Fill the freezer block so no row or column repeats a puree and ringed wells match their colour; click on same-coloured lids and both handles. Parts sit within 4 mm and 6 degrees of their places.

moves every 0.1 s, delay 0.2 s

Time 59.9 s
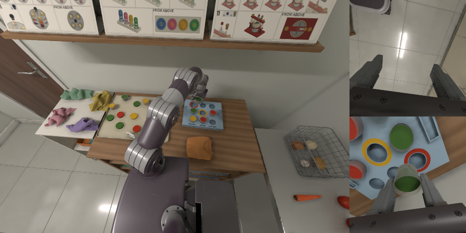C557 R547685401509598517413499550049e511589343 L398668128500600500494500400094e430554154 E414557

R509504500
hold
R499498499500501500500
hold
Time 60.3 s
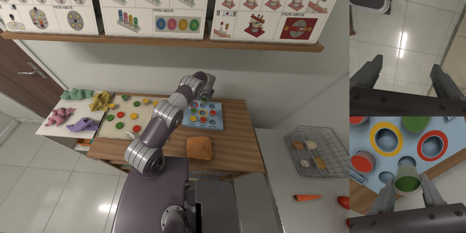C557 R556687402511598516417500556049e516596343 L398668128500600500494500400094e430554154 E414557

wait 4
R499499499
hold
hold
hold
R500508502
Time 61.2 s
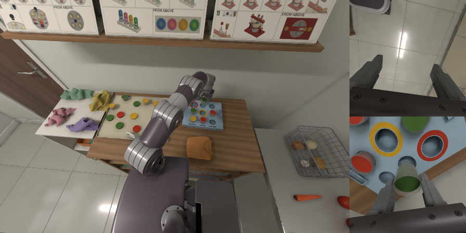C557 R556687402511598516418500557049e516596343 L398668128500600500494500400094e430554154 E414557

R502518504
R502523503
R501522501
R500519500
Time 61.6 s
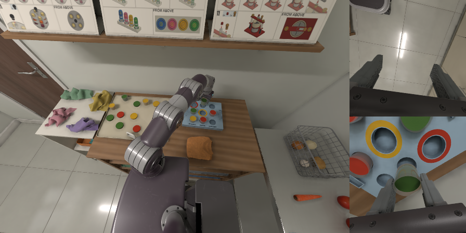C557 R557692403511598515418500557049e516601344 L398668128500600500494500400094e430554154 E414557

R499515499
R499511499
R499507500
R499503499
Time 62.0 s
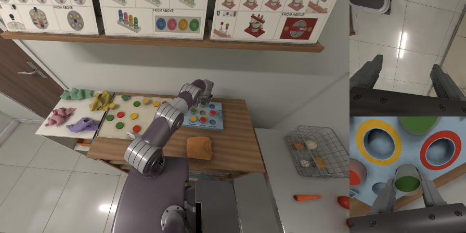C557 R557701403511598516418500557049e517610345 L398668128500600500494500400094e430554154 E414557

R499500499
hold
hold
R500499499500500500510
R500499499500500500508
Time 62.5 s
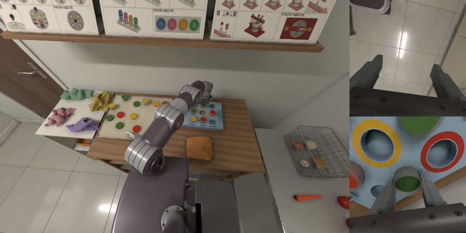C557 R557702403511598516418500557049e517611345 L398668128500600500494500400094e430554154 E414557

hold
hold
R499492499
R499479499
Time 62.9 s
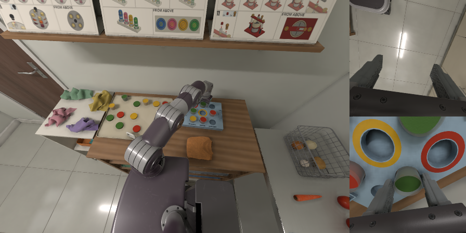C557 R557702403511598516418500557057e517611345 L398668128500600500494500400094e430554154 E414557

R489472500500498500500
R470474500499494501500
R455482501498491501507
R448491501498490501500
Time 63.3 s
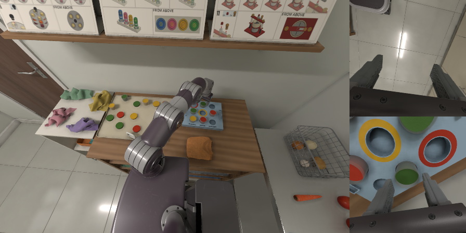C557 R554694403511598516416500555057e514600345 L398668128500600500494500400094e429554154 E414557

R445497501498490501500
R444499501498490501500
R445499501497489502500
R445500500497489502500
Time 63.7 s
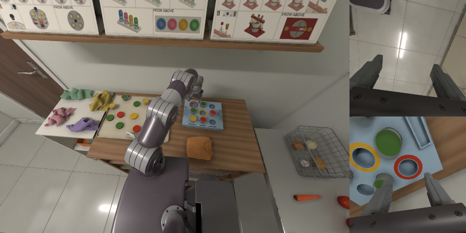C557 R533691404508598516410501543064e503590347 L399668128500600500494500400094e430554154 E414557

R445500500498489501500
R445500500498489501500
R445500501498489501500
R445499501498490501500
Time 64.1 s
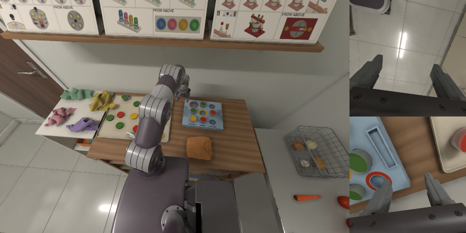C557 R510691405505599513404501528064e491586349 L399668128500600500494500400094e430554154 E414557

R449500500498490501500
R456500500498491501500
R466502500499493501500
R477503500499496501500
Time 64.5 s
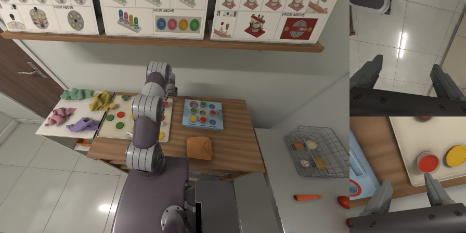C557 R489691405502599511401501514064e480584350 L399668128500600500494500400094e430554154 E414557

R487503500499497501500
hold
R499500499
hold
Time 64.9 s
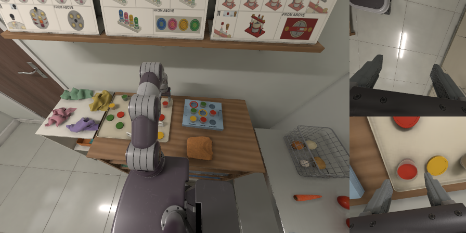C557 R480692405501600510400500508064e477586351 L399668128500600500494500400094e430554154 E414557

hold
hold
hold
R501499499
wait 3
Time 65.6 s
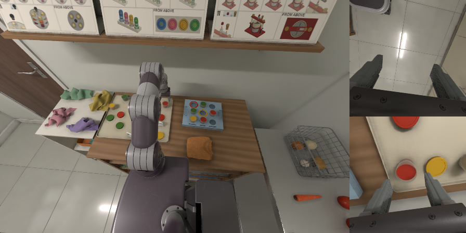C557 R480692405501600510400500507064e477586351 L399668128500600500494500400094e430554154 E414557

R501512499
R502524500
R502528500
R501524502
R501515501
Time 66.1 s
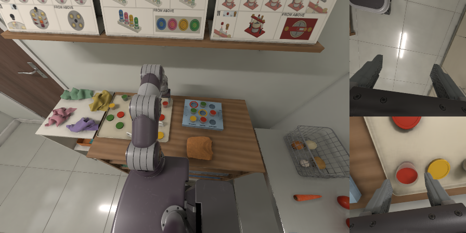C557 R481697405501600509400500507064e477590352 L399668128500600500494500400094e430554154 E414557

R500506500501500500478
hold
hold
hold
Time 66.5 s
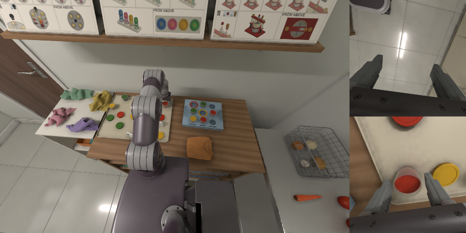C557 R481705406501600510400500507048e477596354 L399668128500600500494500400094e430554154 E414557

hold
hold
R501485499500500500504
R502472499500501500500
R509462498500502500500
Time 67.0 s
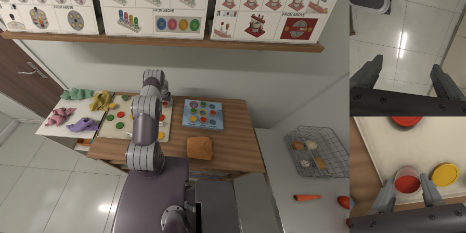C557 R481703406501599510400500507049e477594353 L399668128500600500494500400094e430554154 E414557

R519460498500504500500
R534468498499506500500
R545480498499509500500
R551490499500510500500
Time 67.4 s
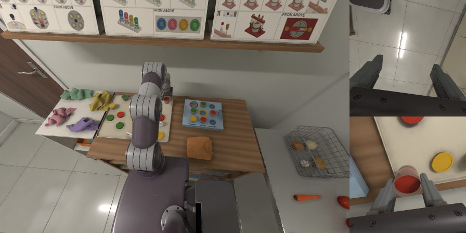C557 R489688406501599510401500513049e482583350 L399668128501600500494500400094e430554154 E414557

R552495499500510500500
R552497498500510499500
R552498497500510499500
R552498498500510499500
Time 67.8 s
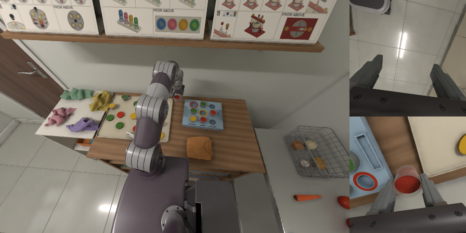C557 R510685405502600509404499527049e493584348 L399668128500600500494500400094e430554154 E414557

R550499498500510499500
R544500498500509499500
R536502498501507500500
R525504499501505500500
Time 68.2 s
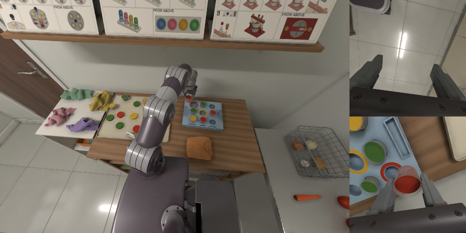C557 R529685405504600509408500539049e502589347 L398668128500600500494500400094e430554154 E414557

R515505499500503499500
R507503499
hold
hold
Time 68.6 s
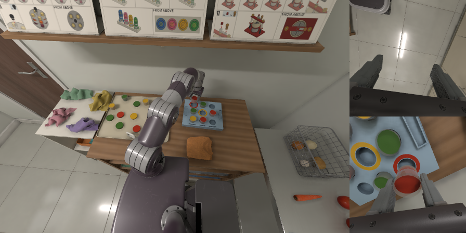C557 R538688405504600508411500545049e508595347 L398668128500600500494500400094e430554154 E414557

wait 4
R498499499
hold
R499498499
hold
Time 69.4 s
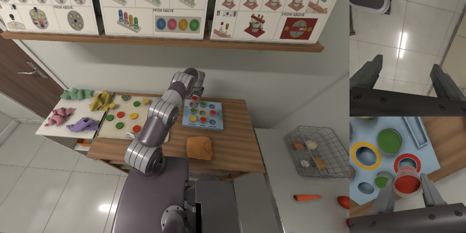C557 R538688405505600509411500545049e508595347 L398668128500600500494500400094e430554154 E414557

R500500500
R501508501
R501517502
R501522501
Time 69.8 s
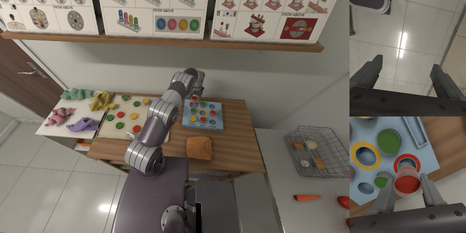C557 R538688405505600509411500545049e508595347 L398668128500600500494500400094e430554154 E414557

R500522500
R500519499
R499515499
R499511499
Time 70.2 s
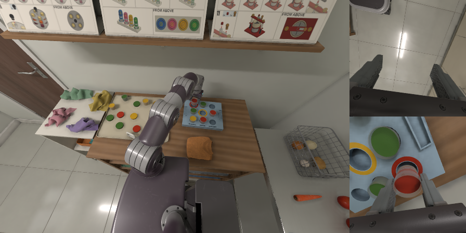C557 R539696405505600508411500545049e508603348 L398668128500600500494500400094e430554154 E414557

R500507499
R500503499
hold
hold
